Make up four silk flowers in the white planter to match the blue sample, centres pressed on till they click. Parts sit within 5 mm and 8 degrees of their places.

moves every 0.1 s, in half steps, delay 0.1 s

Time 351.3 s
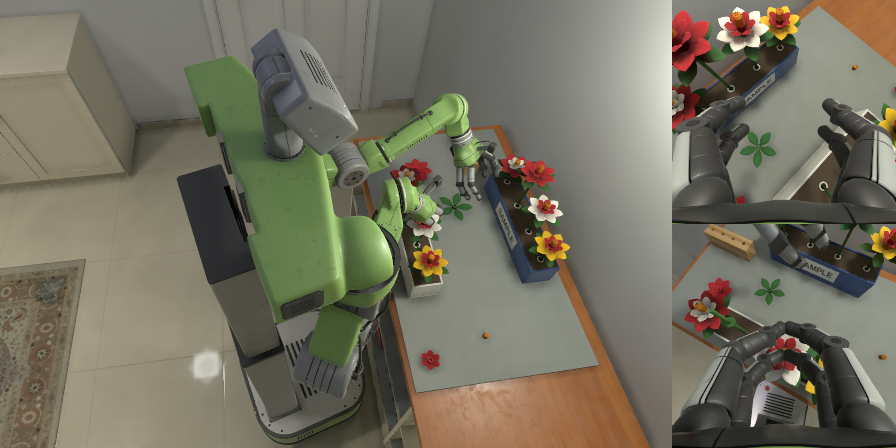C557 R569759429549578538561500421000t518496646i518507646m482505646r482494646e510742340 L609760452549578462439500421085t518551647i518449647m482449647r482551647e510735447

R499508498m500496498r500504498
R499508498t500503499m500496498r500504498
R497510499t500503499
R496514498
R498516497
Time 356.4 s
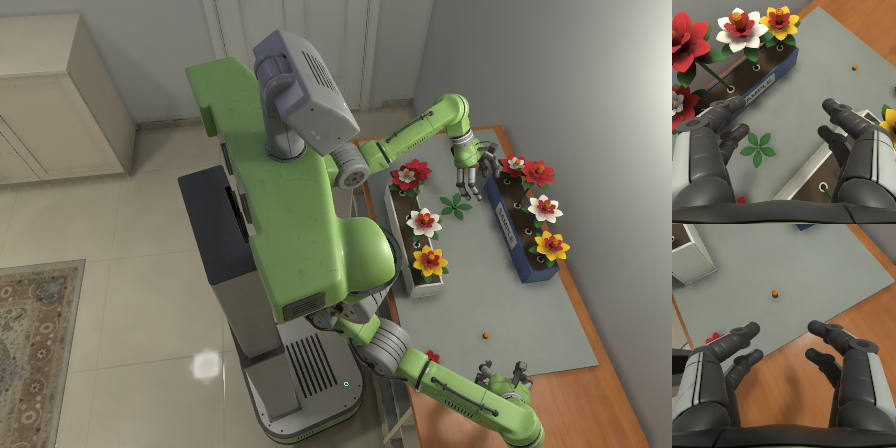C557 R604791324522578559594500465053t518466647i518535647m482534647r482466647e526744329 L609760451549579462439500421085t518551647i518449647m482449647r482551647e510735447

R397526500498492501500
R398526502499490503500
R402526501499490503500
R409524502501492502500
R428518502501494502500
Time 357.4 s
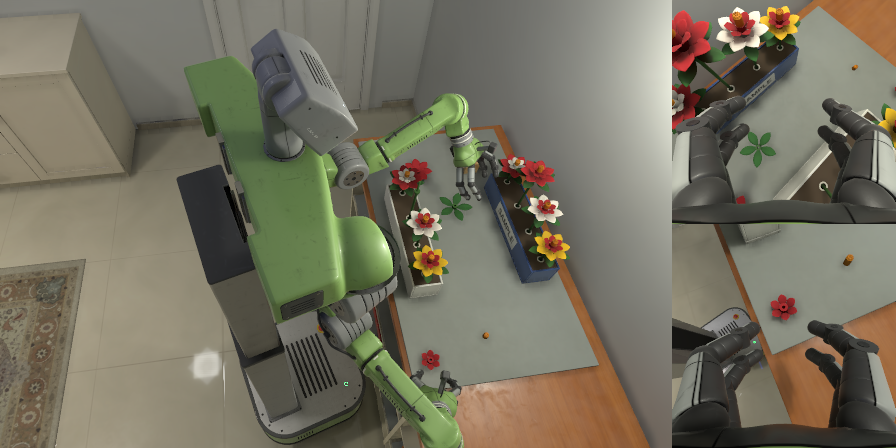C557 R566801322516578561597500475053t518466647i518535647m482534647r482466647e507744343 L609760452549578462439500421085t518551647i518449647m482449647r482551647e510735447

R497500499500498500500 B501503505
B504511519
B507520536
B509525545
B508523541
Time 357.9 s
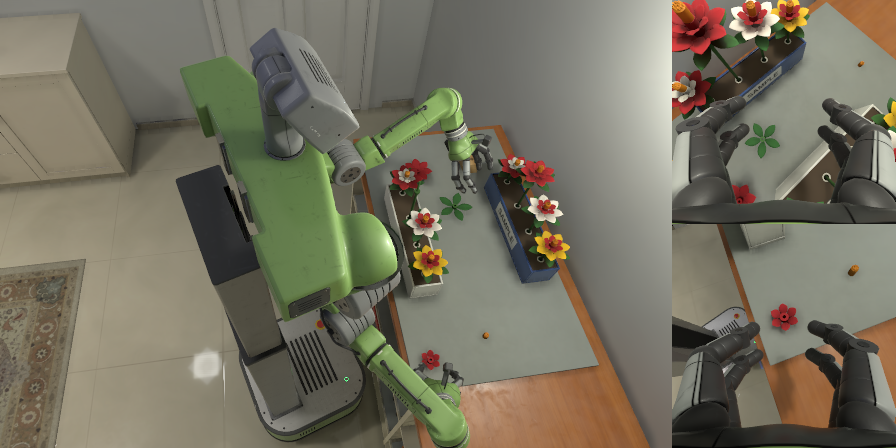C557 R569801330511578562598500481053t518466647i518535647m482534647r482466647e509744350 L605759461551579465443500418085t518551647i518449647m482449647r482551647e507735454

B505515526
hold
hold
hold
hold
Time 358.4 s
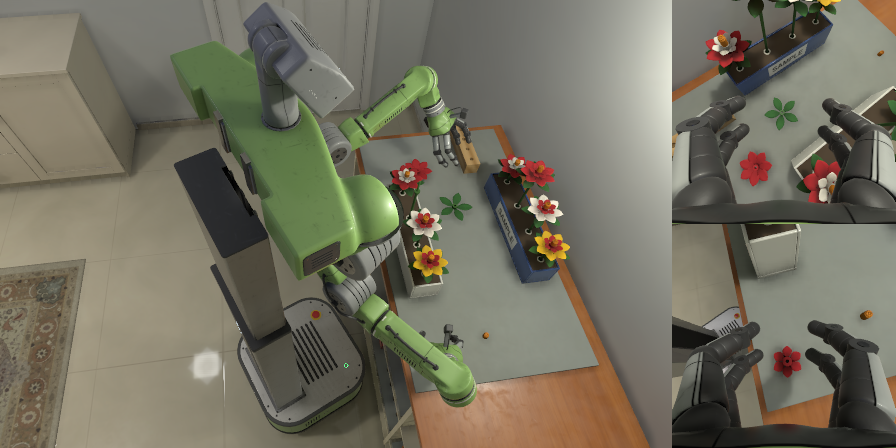C557 R571801348507579562599500489053t518466647i518535647m482534647r482466647e511744359 L596760482554578468450499413085t518551647i518449647m482449647r482551647e499735463

hold
hold
hold
hold
hold
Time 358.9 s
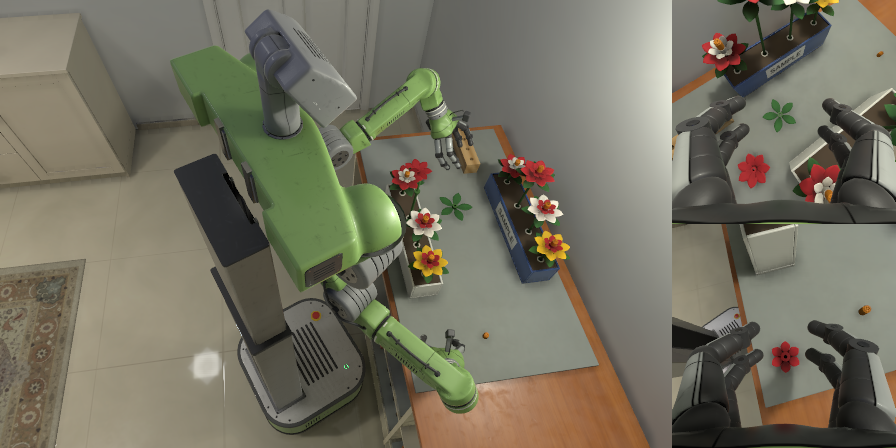C557 R571801347506578562599500489053t518466647i518535647m482534647r482466647e511744359 L597760481554578469450500413085t518551647i518449647m482449647r482551647e500735463

hold
R499500491 L505516492500502500500t500497500i500503500m500501500r500498500
R500500493 L510540494500504500500t500491500i500508500m500507500r500492500
R501500497 L516562495500504500500t500488500i500512500m500510500r500489500
L518574496500504500500i500512500m500511500r500489500
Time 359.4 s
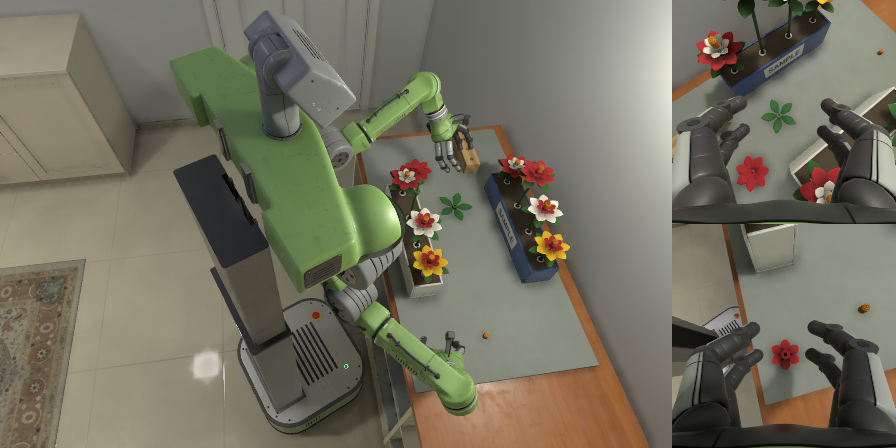C557 R571801346507578562599500489053t518466647i518535647m482534647r482466647e511744359 L597762480553579468449500414082t518549647i518451647m482449647r482550647e500736463

R497498499 L521582492500506500500i500512500m500511500r500488500
L523586488501508497500t500495500i500512500m500512500r500488500
L522588486501508497500t500490500i500511500m500512500r500488500
L522590486502506499500t500489500i500505500m500506500r500495500
L523590488502506499500t500494500i500504500m500506500r500495500
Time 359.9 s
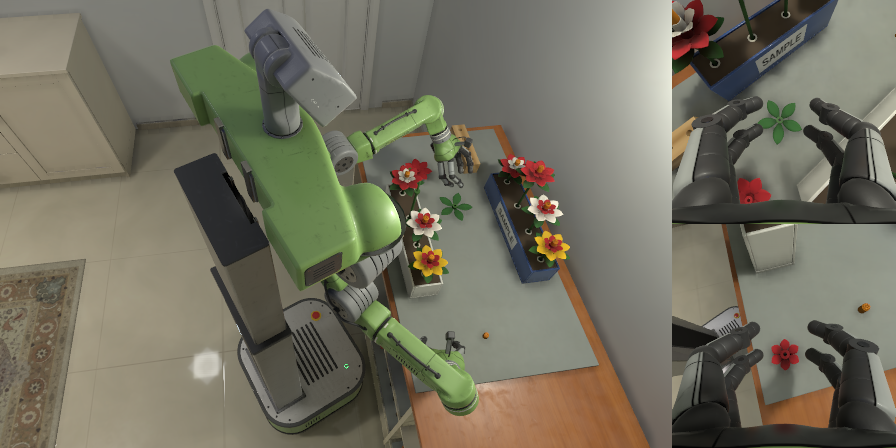C557 R572801346507578562599500489053t518466647i518535647m482534647r482466647e511744359 L604786477551578464443499418048t518534647i518470647m482468647r482531647e504741463

L523588488502506499500t500498499i500503499m500504499r500496499
L520580490502506499500t500497499i500506499m500507499r500493499
L516572492501504497500t500498500i500501500m500501500r500499500
L510554496501502497500
L503538498
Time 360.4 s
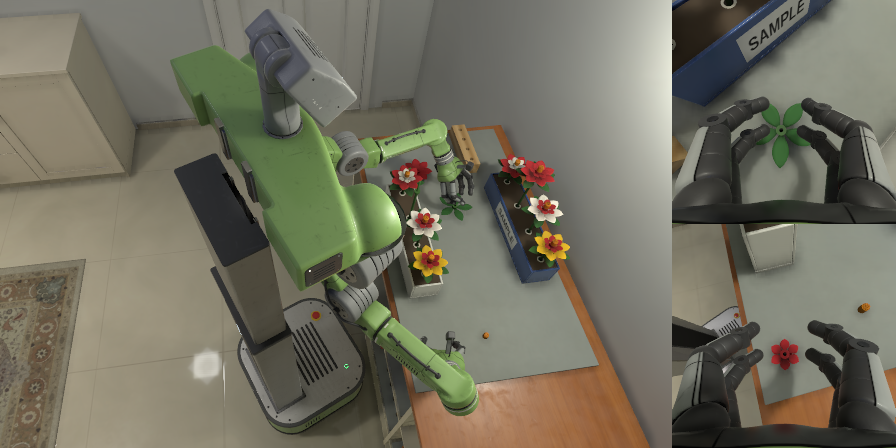C557 R572801346507578562599500489053t518466647i518535647m482534647r482466647e511744359 L610808474549578461438500421034t518526646i518476646m482476647r482524646e512743465

L501518497m500499500
Li500499500
L497498499
hold
L498502501t500497500i500503500m500504500r500497500
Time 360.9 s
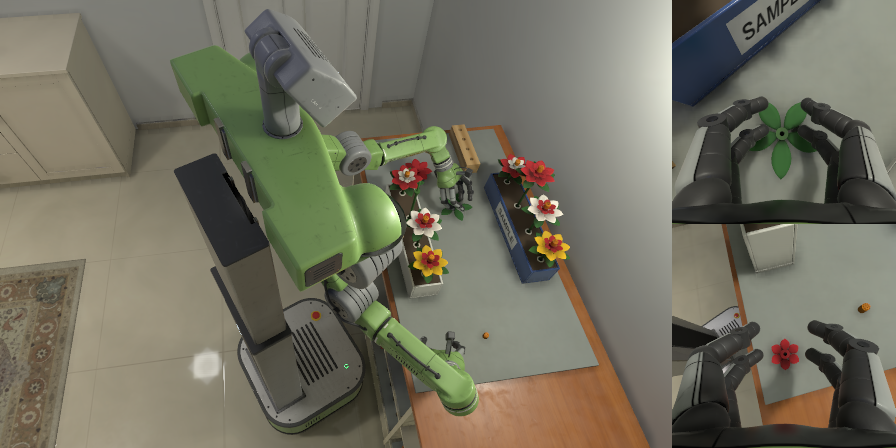C557 R572801346507578562599500489053t518466647i518535647m482534647r482466647e511744359 L611813474549578462438500422035t518526647i518474646m482474647r482526647e513743466

L498512504t500491500i500508500m500509500r500491500
L495524508500502500500t500488500i500512500m500513500r500488500
L494524506t500488500i500512500m500512500r500488500
L497514502500500500500t500497499i500504499m500505499r500495499
L497506499t500497498i500505498m500506497r500494497
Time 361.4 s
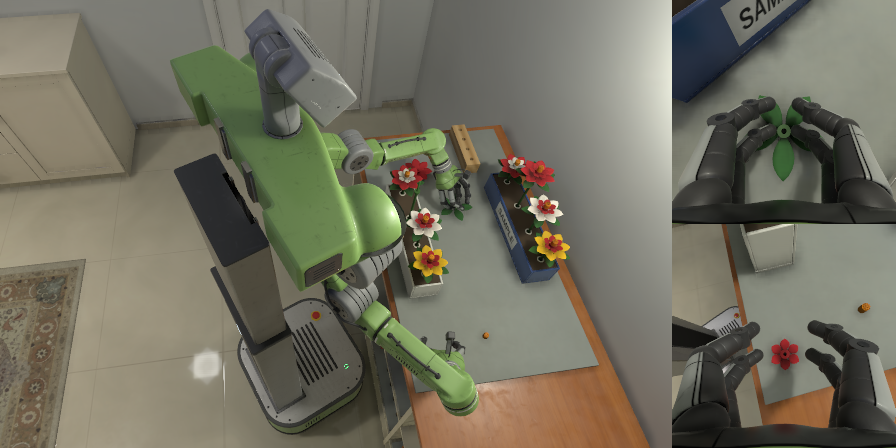C557 R572801346507578562599500489053t518466647i518535647m482534647r482466647e511744359 L611818475548578461437500422013t518514647i518485647m482485647r482515647e515743467

Lr500494497
L497504499m500505498r500494498
Lt500499500i500501500
hold
hold
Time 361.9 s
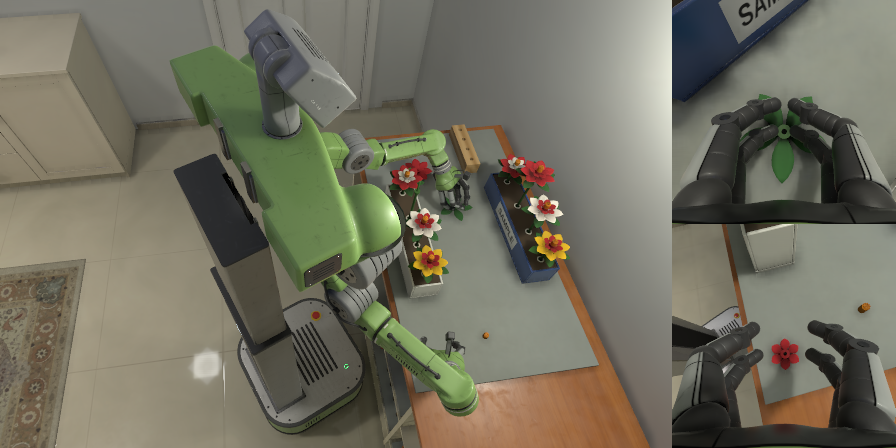C557 R572801345507578562599500489053t518466647i518535647m482534647r482466647e511744359 L611818475549578461438500422006t518511645i518489645m482486646r482515646e515743467

hold
hold
hold
L496500500
L496486500
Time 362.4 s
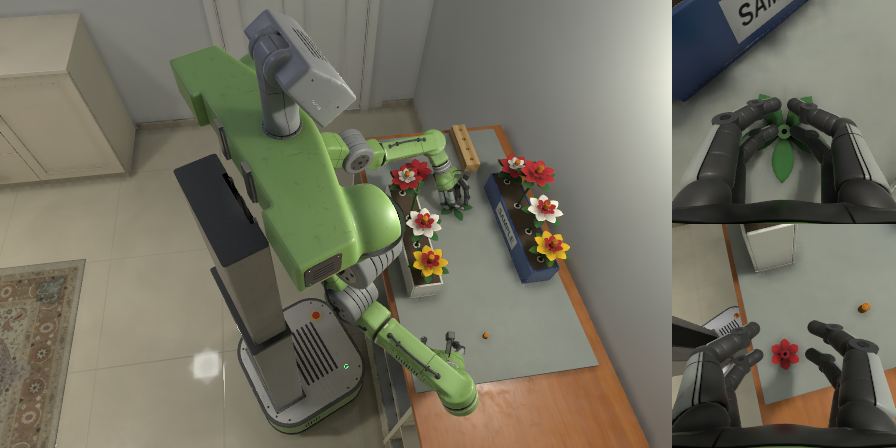C557 R572801345507578562599500489053t518466647i518535647m482534647r482466647e511744359 L611818475549578461438500422006t518511645i518489645m482486646r482515646e515743467

L496468500
L492444498
L488426496t500499500i500501500m500502500
L480410494500498500500r500499500
L473402491498496501500t500502501i500498501m500497501r500503501
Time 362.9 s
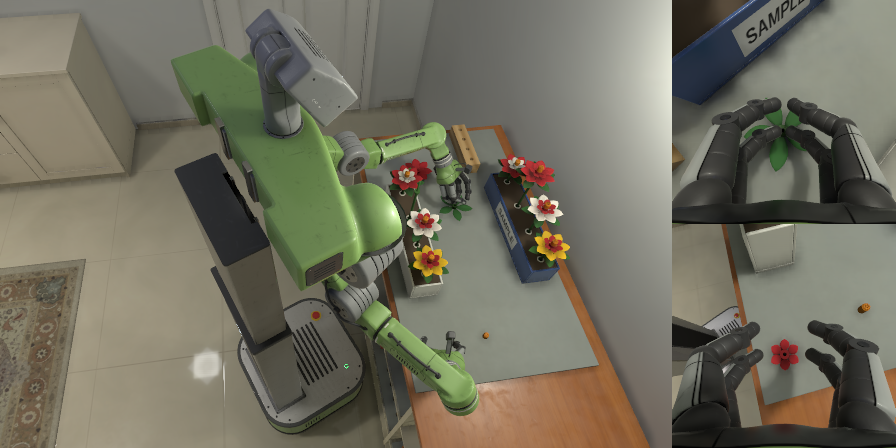C557 R572801346506578562599500489053t518466647i518535647m482534647r482466647e511744359 L610808475549578462438500422005t518511645i518489645m482490645r482510645e511743465

L468402489498496501500t500499500i500502500m500501500r500498500
L468402489t500500501i500499501m500499501r500501501e471494487
L467402488498498501500i500501500m500501500r500499500
L466402486498496501500t500498499i500503499m500503499r500498499
L459406483498496501500t500499500i500501500m500500501r500500501
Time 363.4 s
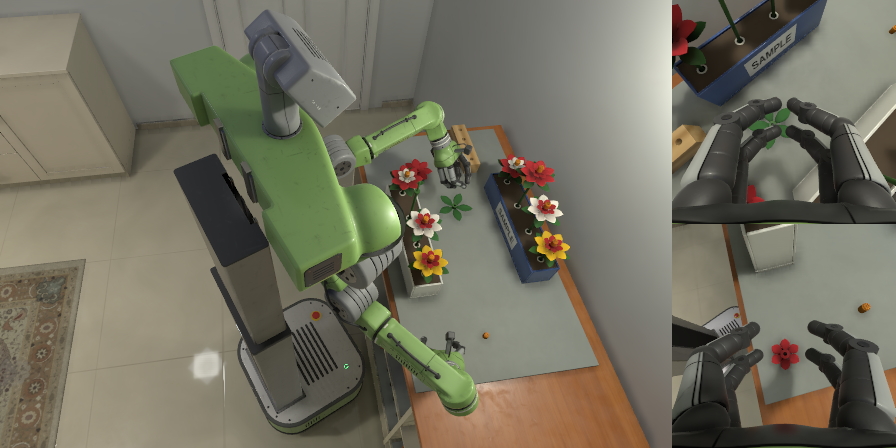C557 R572801345506578562599500489053t518466647i518535647m482534647r482466647e511744359 L603785472550578463440501420005t518510646i518490646m482490646r482510646e502742461

L454408479t500498499i500503499m500503499r500497499
L452410475498498501500
L451412474498496501500t500502501i500498501m500498501r500501501
L447416471498496501500
L442420467501496502500t500502501
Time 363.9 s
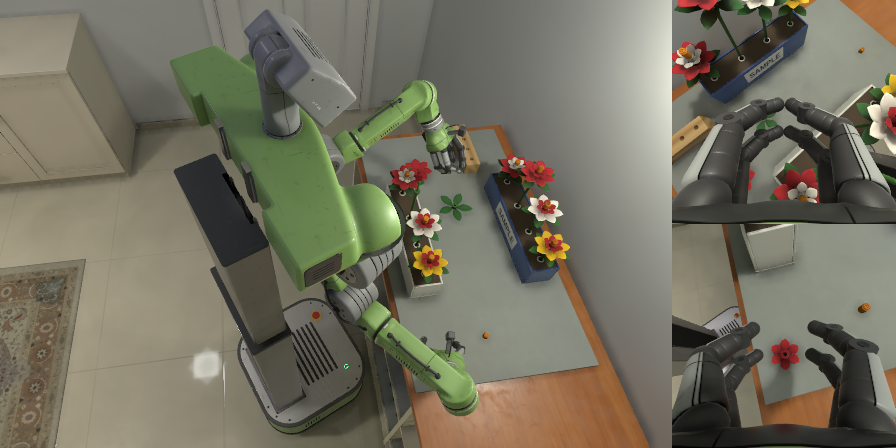C557 R572801346506578562599500489053t518466647i518535647m482534647r482466647e511744359 L591758467552578466444500417001t518509645i518492645m482492645r482508645e493737456

L435432463499496503500
L428450455498496501500r500501500
L429482452498494501500
L434512454498494501500
L450528465
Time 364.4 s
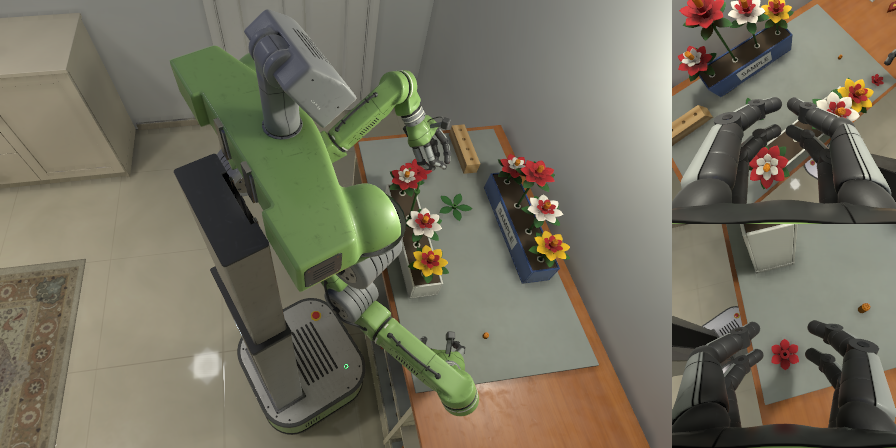C557 R572801346506578562599500489053t518466647i518535647m482534647r482466647e511744359 L574744456554578469449501414005t518511646i518490646m482490647r482510646e479734449

L469528477
L485518491499500503500
hold
L500502500
Le521540508
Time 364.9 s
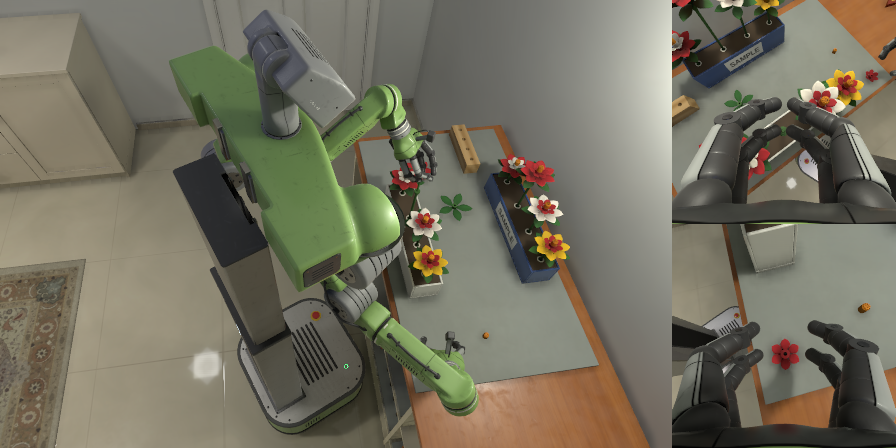C557 R572801346507578562599500489053t518466647i518535647m482534647r482466647e511744359 L566749451554579470451500413005t518511646i518490646m482490647r482511646e471737445

hold
Le519540507
hold
hold
L515500502t500506500i500494500m500494500r500506500
L536500506500498500500t500512500i500488500m500488500r500512500
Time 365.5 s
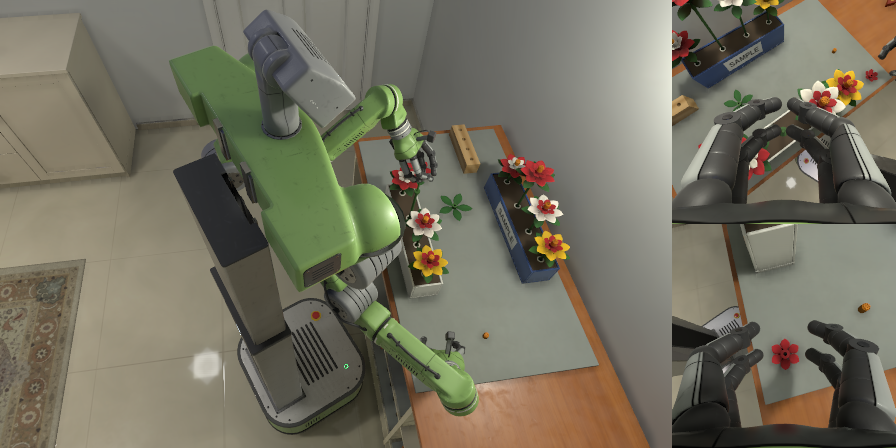C557 R572801346507578562599500489053t518466647i518535647m482534647r482466647e511744359 L567749451554579469451500413005t518511646i518490646m482490647r482511646e471737445

L560506510500496500500t500514500i500486500m500486500r500514500
L574516518500494500500
L578530527501492497500m500494500r500506500
L574546537501492497500
L559560546501492497500
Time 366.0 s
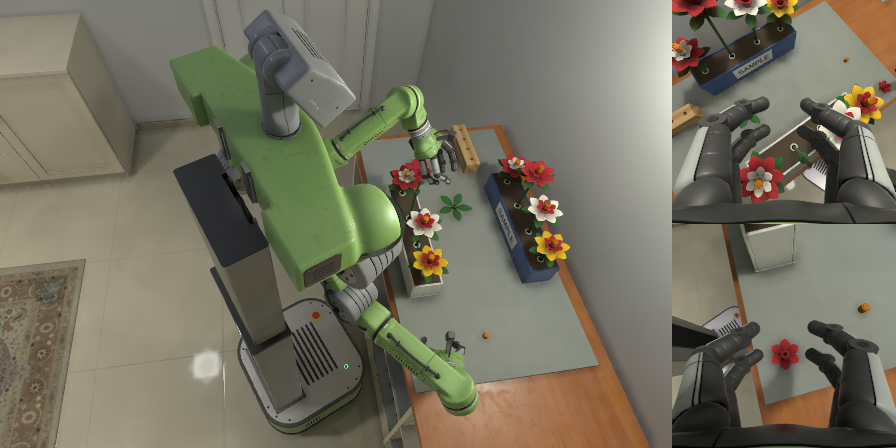C557 R572801346507578562599500489053t518466647i518535647m482534647r482466647e511744359 L583752455554579471454499411034t518526646i518475646m482475647r482525647e483737449

L544570553501492497500
L534576556502492499500
L530580557502492499500
L528580558501492497500
L529580555501492497500
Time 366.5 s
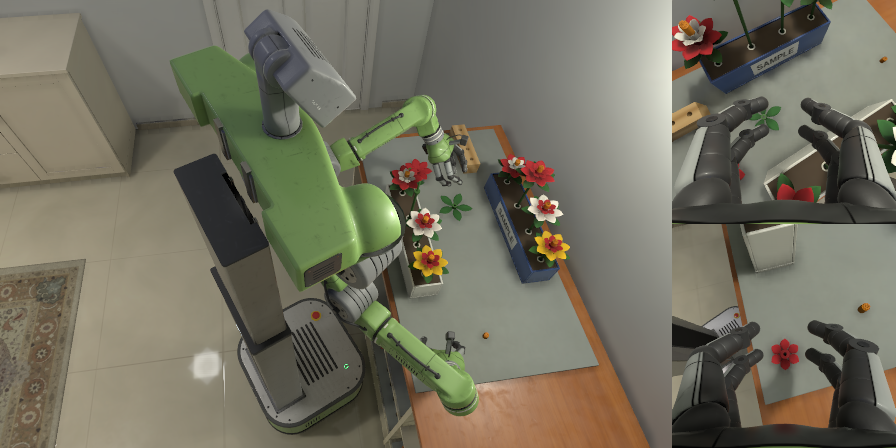C557 R572801346507578562599500489053t518466647i518535647m482534647r482466647e511744359 L596771468556579474459499409035t518526646i518475646m482474647r482526647e492741455

L528580558502492499500
L527580556502492499500
L526576554502492499500
L525568548503492498500
L517554539
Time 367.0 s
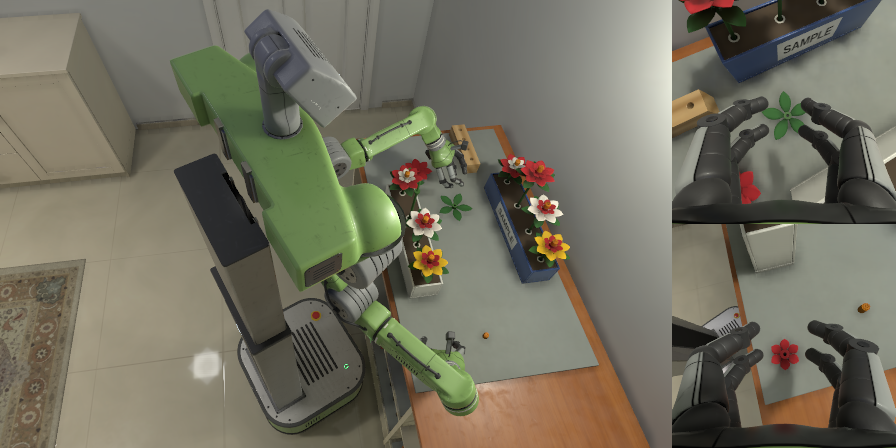C557 R572801346507578562599500489053t518466647i518535647m482534647r482466647e511744359 L604792483557579477465499407035t518526646i518475646m482474647r482526647e500744461

L511540529502496499500
L505520516
hold
hold
hold
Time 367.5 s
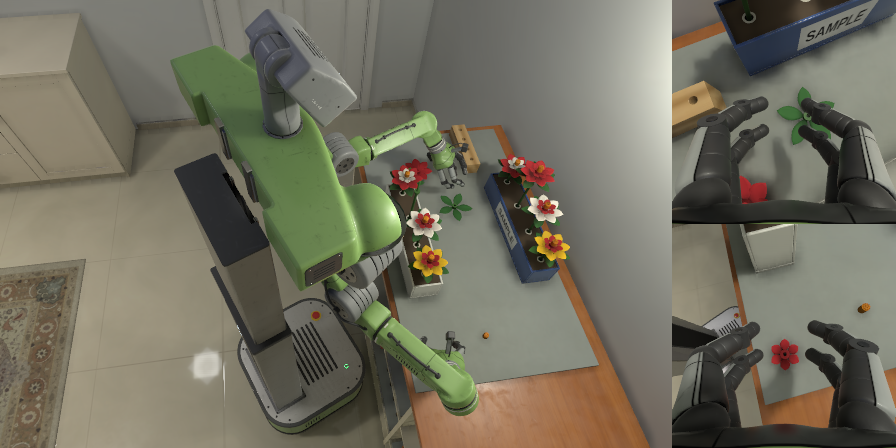C557 R572801346507578562599500489053t518466647i518535647m482534647r482466647e511744359 L608801490558579479467500406035t518526646i518475646m482474647r482526647e504744465

Le496514498 B500501499
Le496520498 B499506494
L497500499 B498516483
B496529471
B495540459
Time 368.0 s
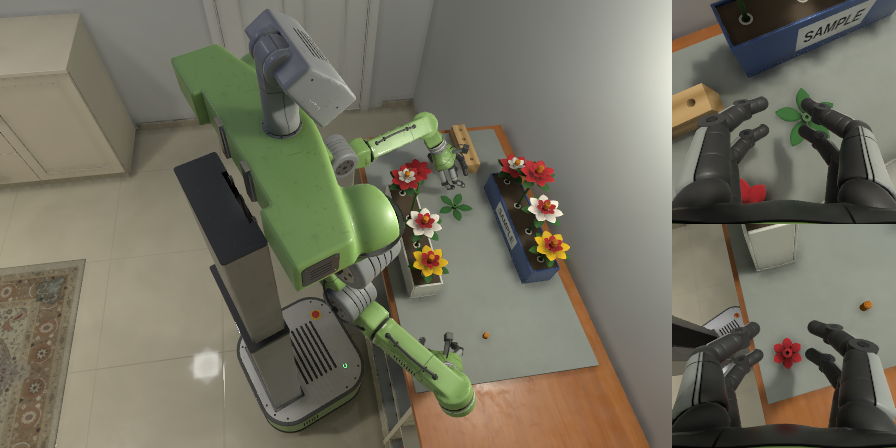C557 R570801345507578562599501488053t518466647i518535647m482534647r482466647e509744360 L608801489558579479466500406035t518526646i518475646m482474647r482526647e504746466

B494549450
R493496507499500498500 B494556443
B494561438
B494562435
B494562435
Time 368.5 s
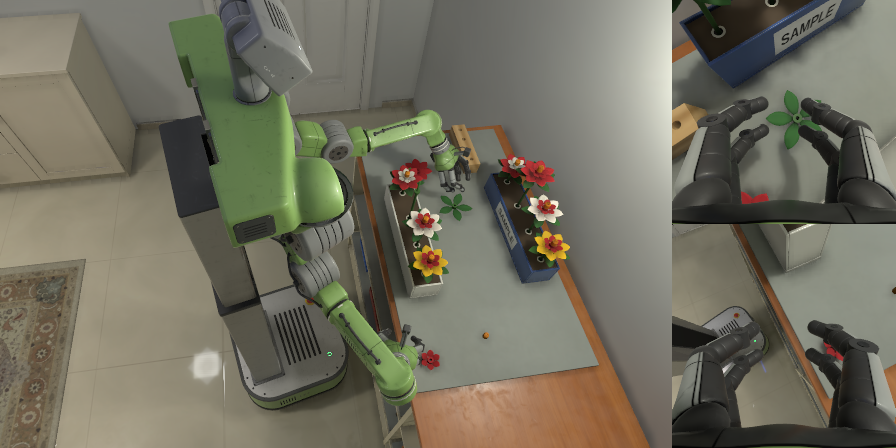C557 R547801350518578560596500471053t518466647i518535647m482534647r482466647e488744376 L609801484554579469450500413035t518526646i518475646m482474647r482526647e502746481

B494559439
B495554444
B495546452
B495537462
B496526473
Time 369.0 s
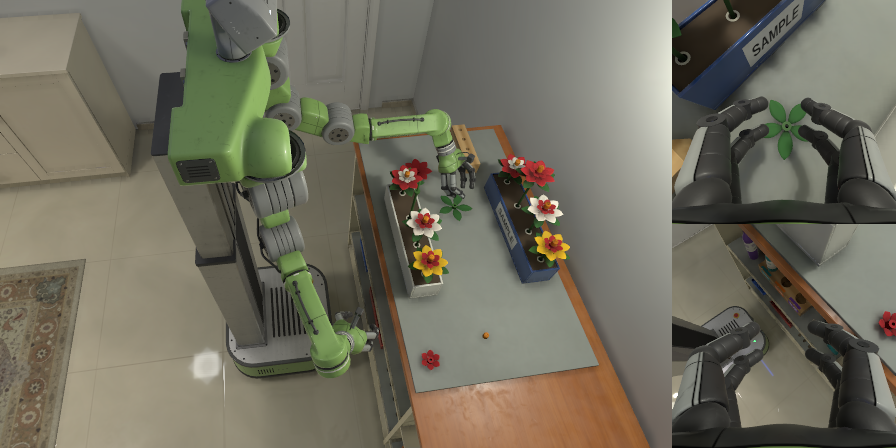C557 R517801361532578553586500449053t518466647i518535647m482534647r482466647e468744398 L610801477545579457431500428035t518526646i518475646m482474647r482526647e505746497

B498514485
hold
hold
hold
hold
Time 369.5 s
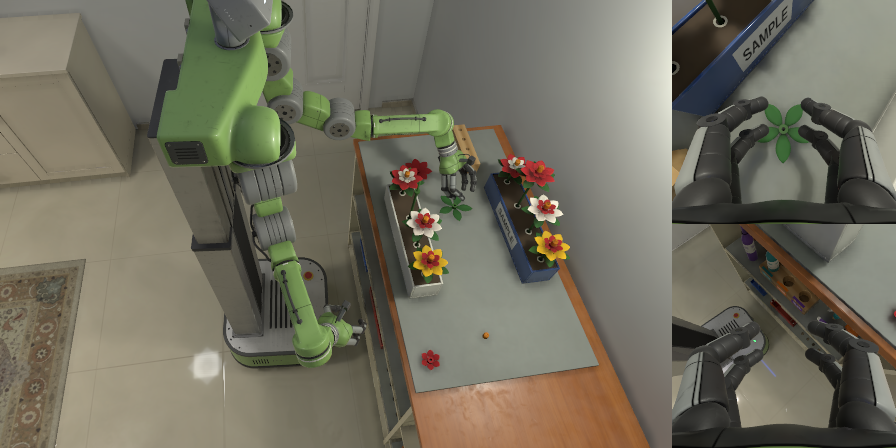C557 R512801364535578552583500445053t518466647i518535647m482534647r482466647e464744403 L610801475542579455427500431035t518526646i518475646m482474647r482526647e506746501

hold
hold
hold
hold
hold
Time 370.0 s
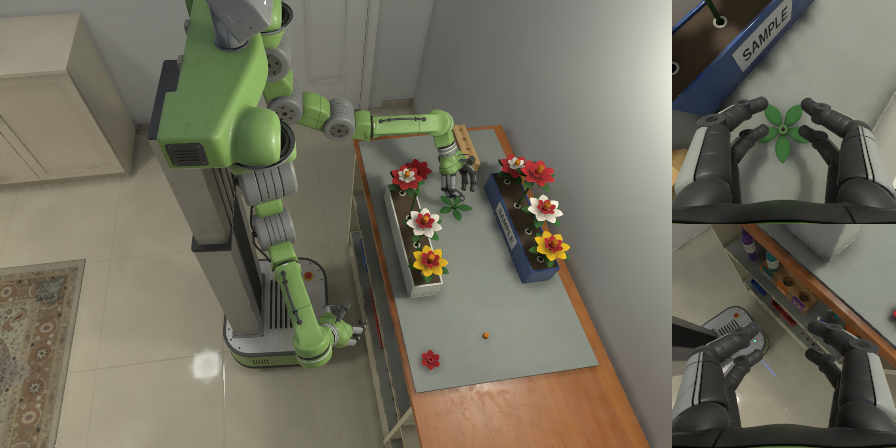C557 R511801364535578552583500445053t518466647i518535647m482534647r482466647e464744404 L610801475542579455427500431035t518526646i518475646m482474647r482526647e506746501

hold
L499514498
L499530498
L500542500
L500546500
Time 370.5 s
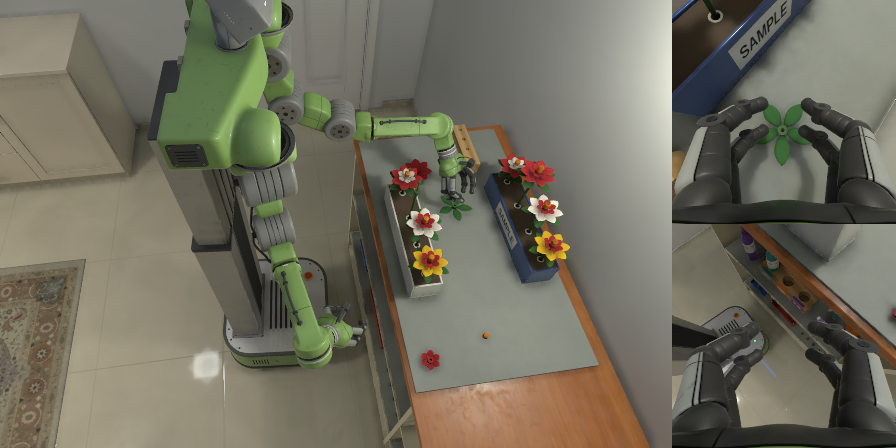C557 R512801364535578552583500445053t518466647i518535647m482534647r482466647e464744404 L610804475542579455427500431035t518526646i518475646m482474647r482526647e507746501

L499540498
L499528498
L498514501
hold
hold
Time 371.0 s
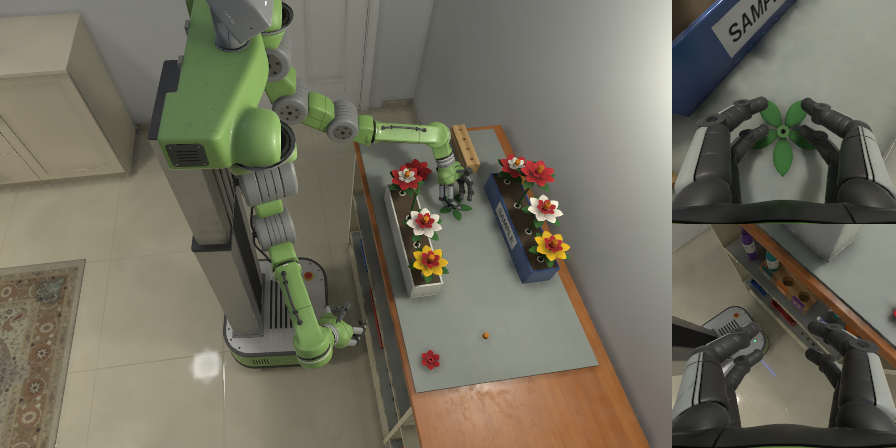C557 R512801364535578552583500445053t518466647i518535647m482534647r482466647e464744404 L610814474542579455427500431035t518526646i518475646m482474647r482526647e508747501

hold
L499510498499498498500t500495500i500504500m500505500r500495500
L500522500
L498524501t500495500i500504500m500505500r500495500
L498514501t500499500i500501500m500502500r500499500
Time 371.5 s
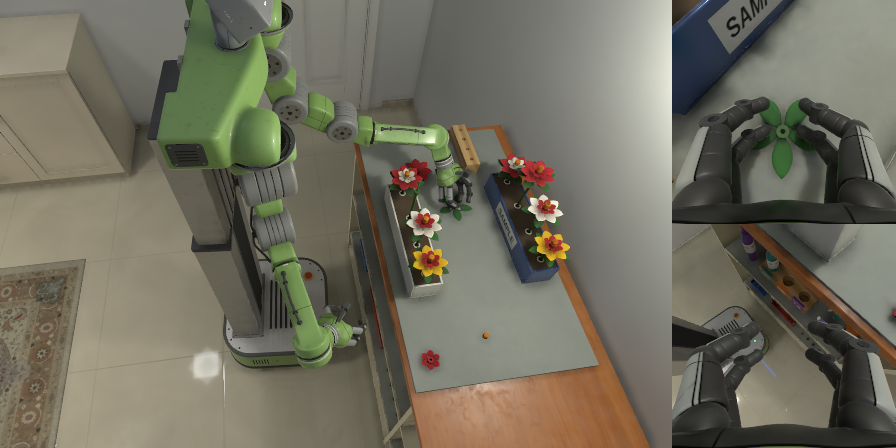C557 R511801364535578552583500445053t518466647i518535647m482534647r482466647e464744404 L610816474543578455428500431029t518522646i518477646m482477647r482523647e508748501

L497506499t500497499i500505499m500505499r500495499
L496504500t500497499i500505499m500505499r500495499
hold
Lt500498499i500503499m500503499r500497499
Lt500501501i500498501m500497501r500502501
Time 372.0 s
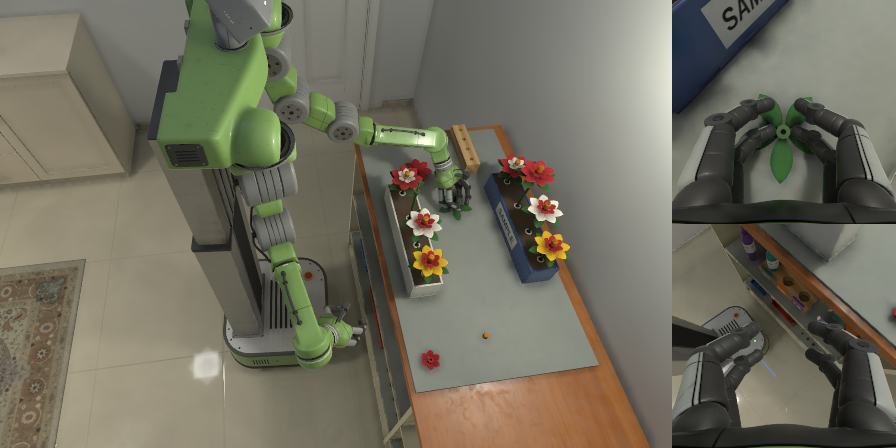C557 R511801364535578552583500445053t518466647i518535647m482534647r482466647e464744404 L610818474543578455428500431020t518518646i518483645m482484645r482517646e509748501

Lr500503501
Lt500500501i500500501r500500501
Lt500496501i500504501r500497501
Lt500495500
L498500501t500495500i500505500r500496500
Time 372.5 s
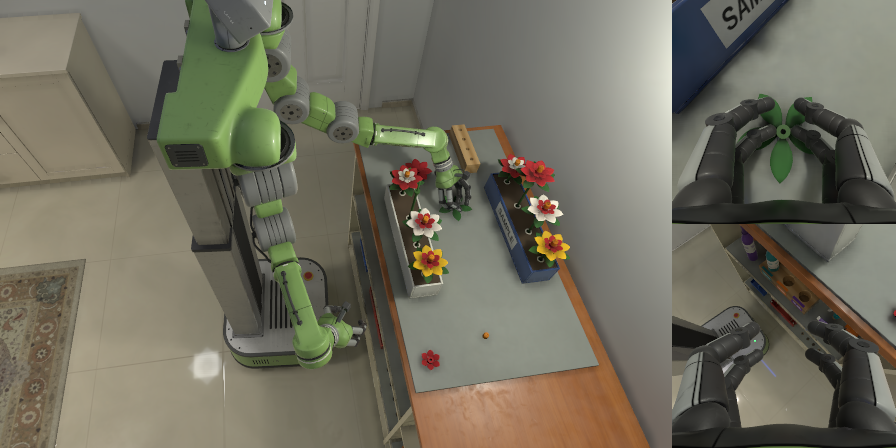C557 R511801364535578552583500445053t518466647i518535647m482534647r482466647e464744404 L610818474543578455428500431019t518517647i518483647m482483645r482517646e509748501

Lt500499500i500502500m500499501r500499500
Lt500497499i500505498m500503500r500495498
hold
Lt500497499i500504498m500504499r500494498
hold
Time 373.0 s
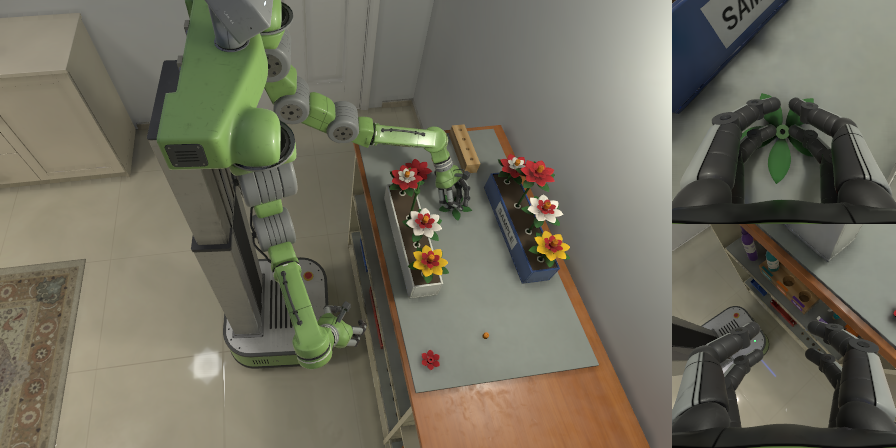C557 R512801364535578552583500445053t518466647i518535647m482534647r482466647e464744404 L610818474543578455428500431007t518512646i518489646m482484646r482514646e509748501

hold
Li500501500
hold
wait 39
L498498501
hold
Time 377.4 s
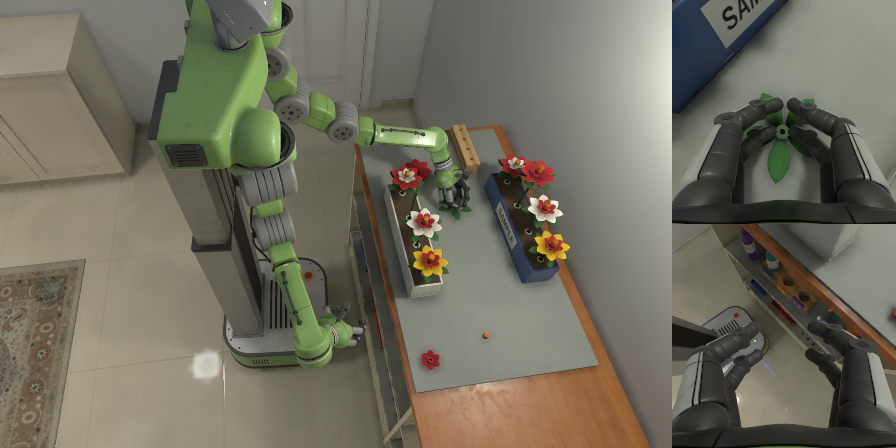C557 R511801364535578552583500445053t518466647i518535647m482534647r482466647e464744404 L610818474543578455428500431003t518510646i518491645m482484646r482513646e509748501

hold
hold
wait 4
L498496501
L498490501
L498478501
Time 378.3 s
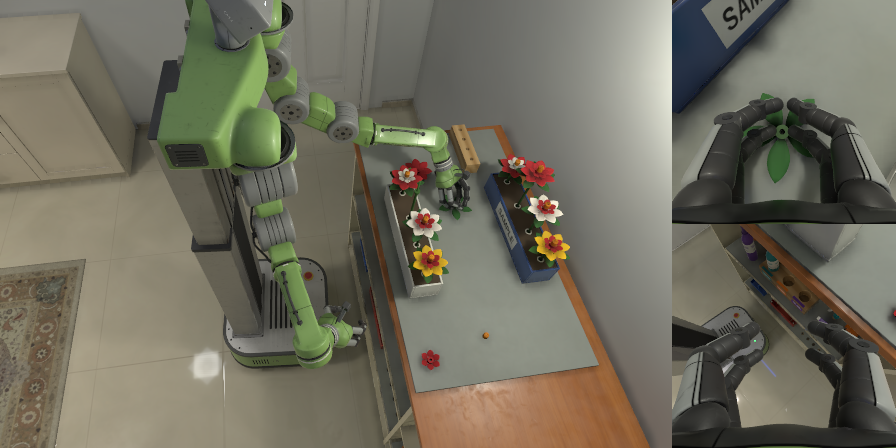C557 R512801364535578552583500445053t518466647i518535647m482534647r482466647e464744404 L610818475543578455428500431003t518510646i518491645m482484646r482513646e509748501

L497466499
L493444497
L488426496500498500500
L481412495500494500500
L474406492500494500500
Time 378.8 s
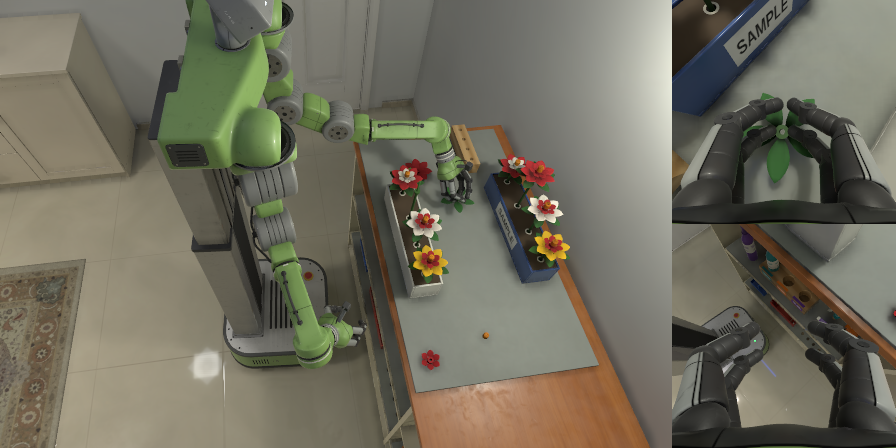C557 R512801364534578552583500445053t518466647i518535647m482534647r482466647e464744404 L609804474544578456429500430003t518510646i518491645m482483646r482513646e505747500

L470402490500494500500
L468402489498494501500
L467404488498492501500
L465404484498492501500
L461406482500494500500
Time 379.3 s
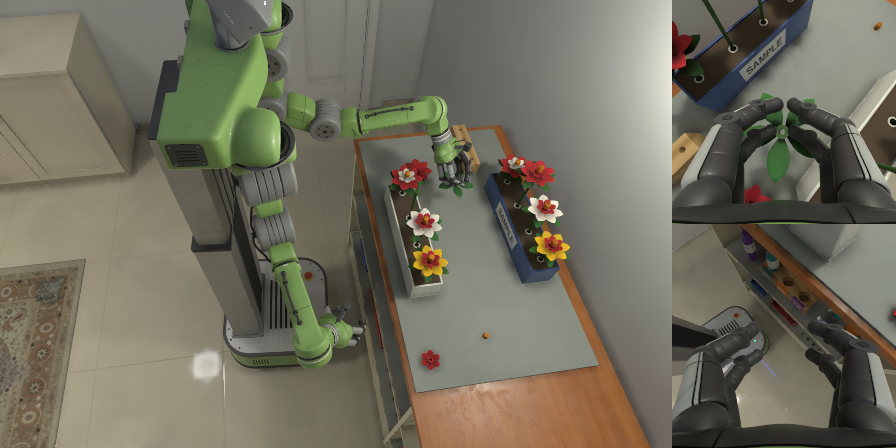C557 R512801364534578552583500445053t518466647i518535647m482534647r482466647e464744404 L601779471548578459434501425003t518510646i518491645m482483646r482513646e496745499

L455408481500494500500
L450410476498492501500
L449412475499492503500e480482491
L447416471499494503500
L443422469500492500500
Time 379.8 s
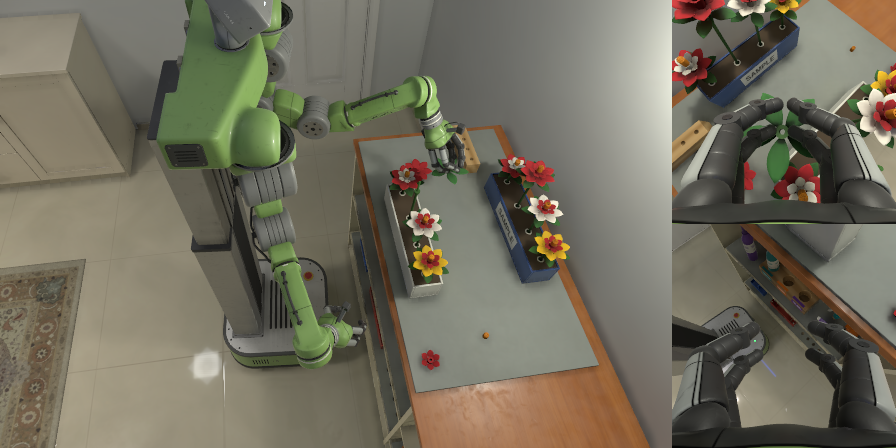C557 R511801364535578552583500445053t518466647i518535647m482534647r482466647e464744404 L589755466551578463440501420003t518510646i518491645m482483646r482513646e488740497

L435434463500490500500
L428452455499488503500
L429484452499488503500
L435512455501488502500
L452528468500492500500
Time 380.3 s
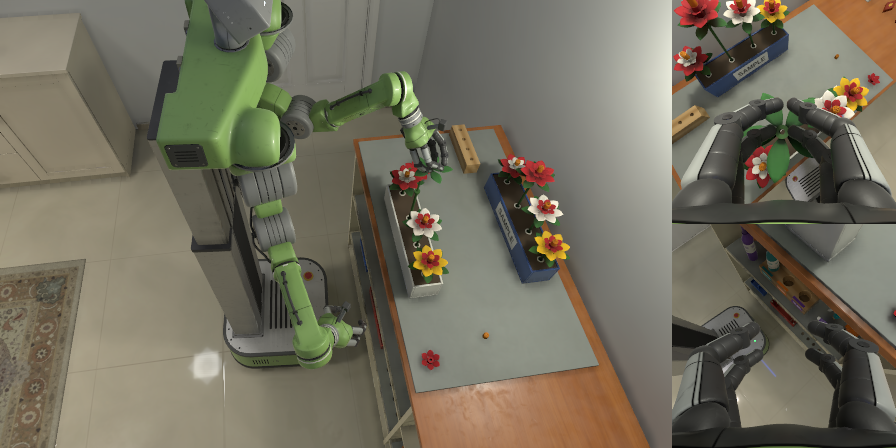C557 R511801364534578552583500445053t518466647i518535647m482534647r482466647e464744404 L574743456554578468448501415003t518510646i518491645m482483646r482513646e478737494

L470528481
L486518492498500501500
hold
hold
hold
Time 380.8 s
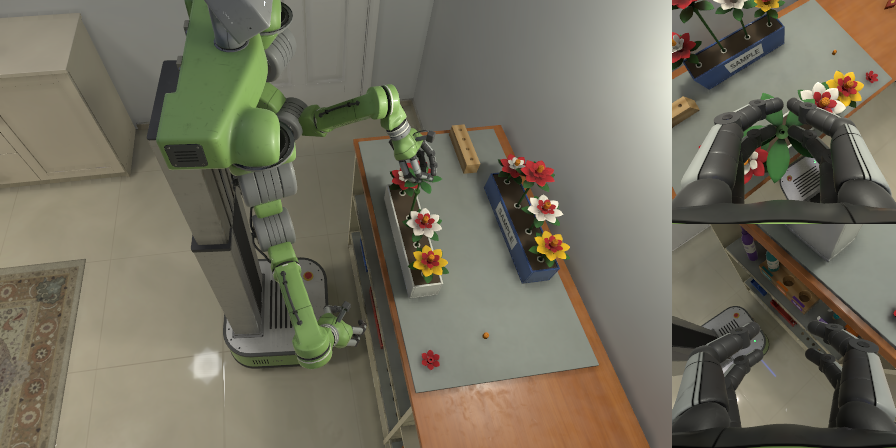C557 R512801364535578552583500445053t518466647i518535647m482534647r482466647e464744404 L567749451555578469451500413003t518510646i518491645m482483646r482513646e471740495

hold
hold
hold
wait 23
L497502499500490500500
L497508499500484500500
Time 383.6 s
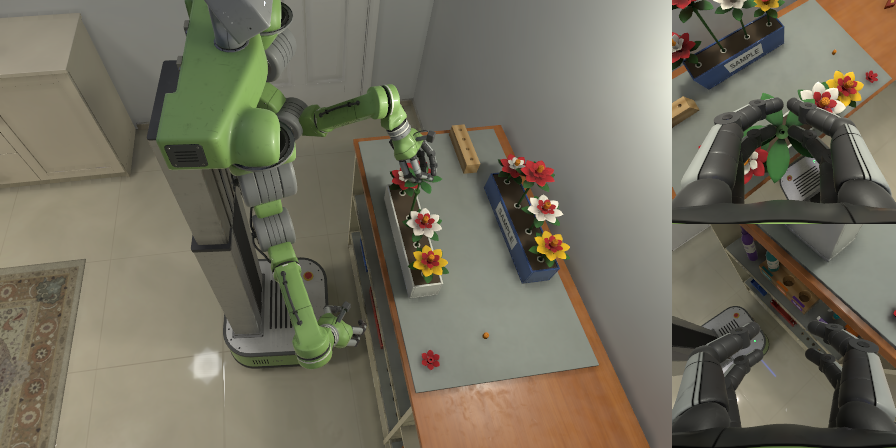C557 R511801364535578552583500445053t518466647i518535647m482534647r482466647e464744404 L567749451555578470452500413003t518510646i518491645m482483646r482513646e471740495

L497512499500488500500
L497514499
L498516501
L498520501
L498524501
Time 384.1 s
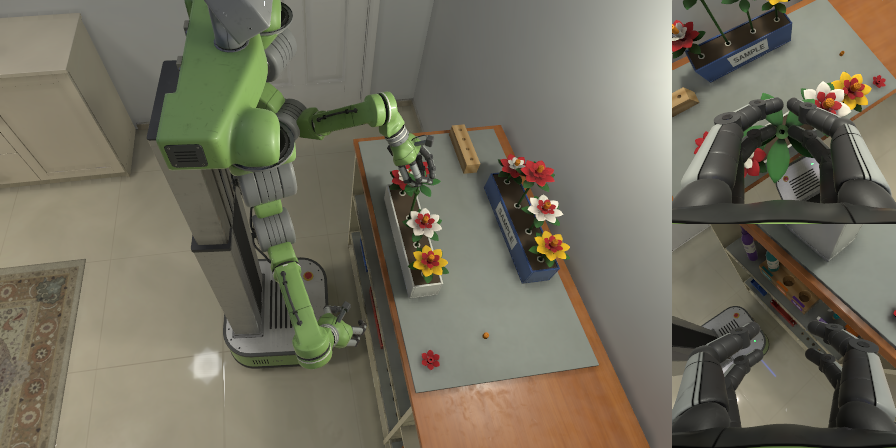C557 R511801364535578552583500445053t518466647i518535647m482534647r482466647e464744404 L567753451557578474458500409003t518510646i518491645m482483646r482513646e470741495

L498528501
L498526501
L498524501
L499520503
L498516501
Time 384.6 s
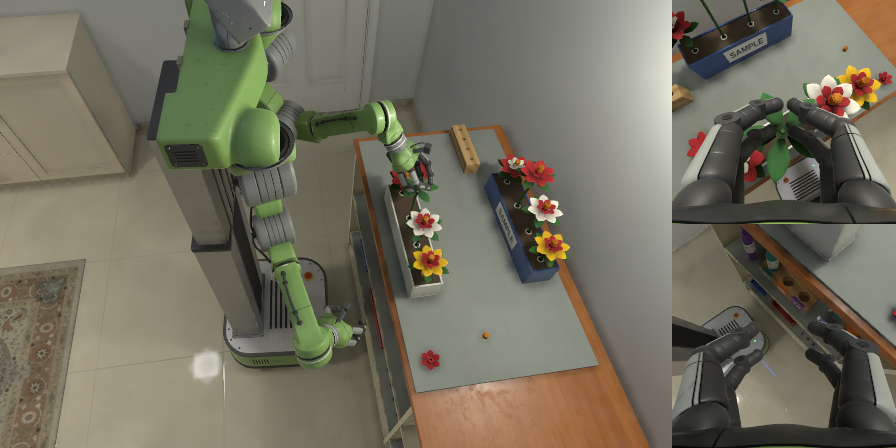C557 R511801364535578552583500445053t518466647i518535647m482534647r482466647e464744404 L567759451557578474458500409003t518510646i518491645m482483646r482513646e468744496

L497508502
hold
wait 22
L498500501t500503501i500496501m500501500r500499500
L498502501t500518503i500481503m500487502r500515502
L498500501t500533501i500465502m500472501r500531501
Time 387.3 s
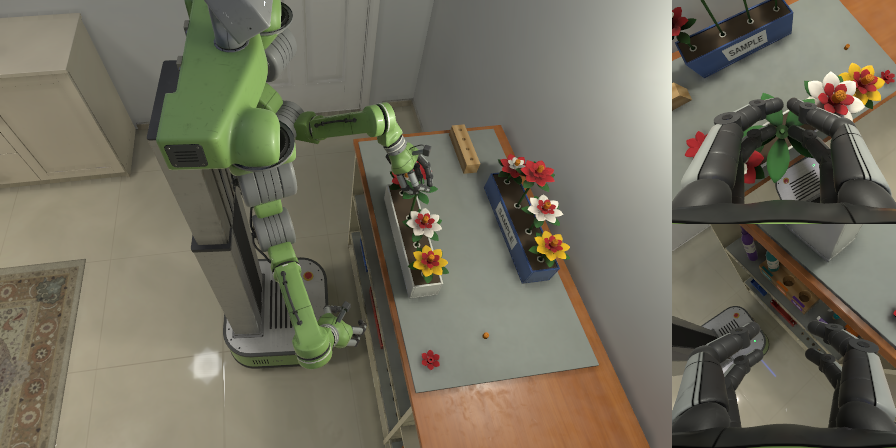C557 R511801364535578552583500445053t518466647i518535647m482534647r482466647e464744404 L567761451557578474458500409004t518511646i518491645m482483646r482513646e467744496

L498494501t500533500i500464501m500469500r500535500
L498478504t500522498i500475499m500477499
L496462509500502500500t500510499
L493454528501514502500m500496499
L493456546501528502500
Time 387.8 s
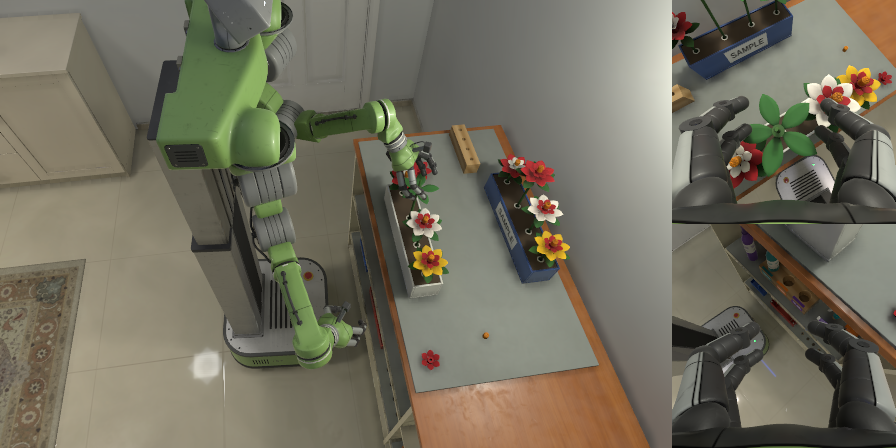C557 R511801364535578552583500445053t518466647i518535647m482534647r482466647e464744404 L567757452557578473457500410081t518549647i518452647m482451647r482549647e468743496

L507474569503534501500
L522496582503536501500
L530522592501536502500
L530540594501534502500
L524552593503532501500
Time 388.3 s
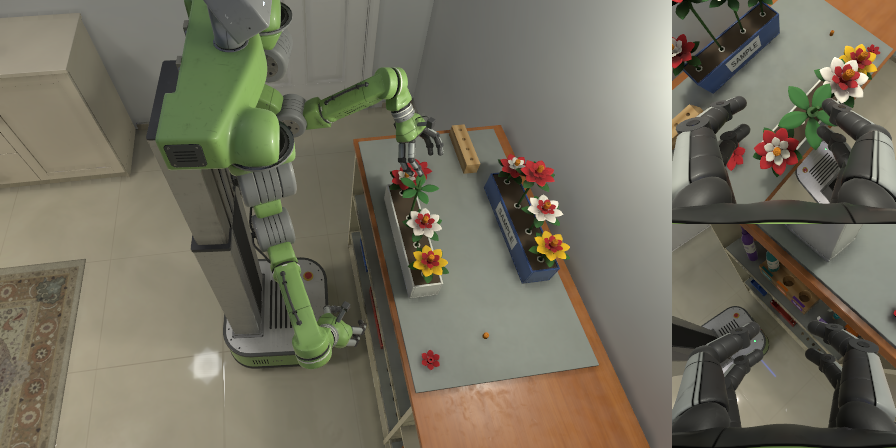C557 R511801364535578552583500445053t518466647i518535647m482534647r482466647e464744404 L569754469546579459433501426084t518550647i518450647m482450646r482550647e473740499

L516558591503528501500
L512560589503526501500
L511562587503524501500
L508564586503524501500
L506570583503526501500
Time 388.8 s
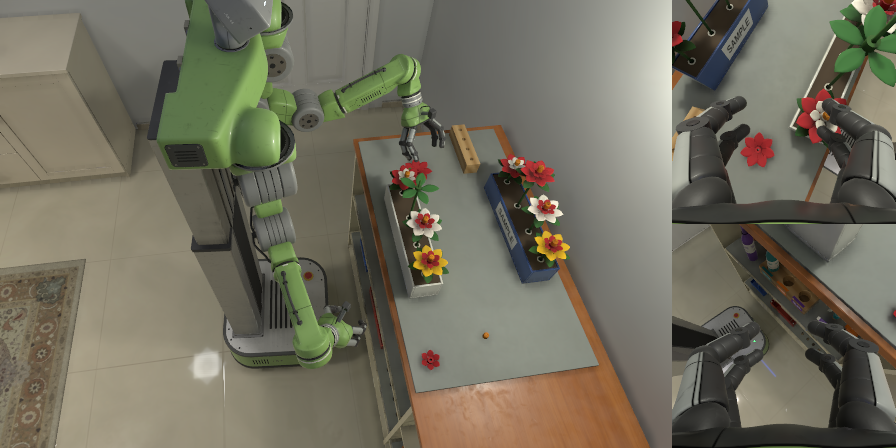C557 R512801364535578552583500445053t518466647i518535647m482534647r482466647e464744404 L574769493532580450415501447084t518550647i518450647m482450646r482550647e483741505

L507580569503528501500
L511588552503530501500
L514594538504530500500
L515598533504530500500
L515594528506530501500
